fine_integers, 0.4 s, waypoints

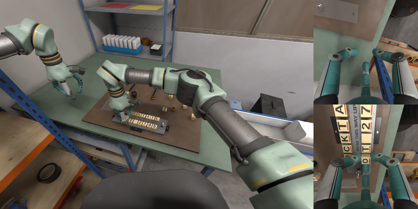R 498 128 959, 0 -2 -100, -65 76 -2, 19, tips 0 -19 146, 17 10 146, -11 6 146. L 563 350 1064, 0 0 -100, -91 -42 0, 38, tips 0 27 146, 23 -14 146, -24 -13 147. Base. Head -3 45. Camera 108 -2 1427, 70 -4 -71, -6 -100 0
49806,12750,95878,10826,-29382,358,1865,0,-1917,14634,1725,1021,14640,-1104,639,14594,56263,34966,106368,-26473,16839,-30,3796,0,2696,14627,2328,-1360,14624,-2352,-1330,14681,0,0,0,-598,7821

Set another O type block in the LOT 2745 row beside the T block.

49759,12714,94916,10819,-29381,354,378,0,-1561,14501,1340,617,14436,-1001,546,14527,56272,34944,106372,-26474,16839,-31,3781,0,2707,14626,2343,-1357,14619,-2366,-1326,14676,-1,1,1,-591,7821
